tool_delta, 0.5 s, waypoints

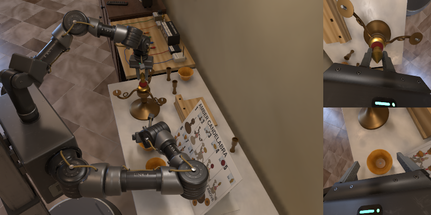R -76 1108 885, -9 76 64, 99 1 14, 108. L -103 986 1160, 0 100 -1, -99 0 12, 29. Base. Camera 1215, -1 72 69, 100 1 0

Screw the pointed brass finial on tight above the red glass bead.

R500500500 L501500500500500515513 B500500500
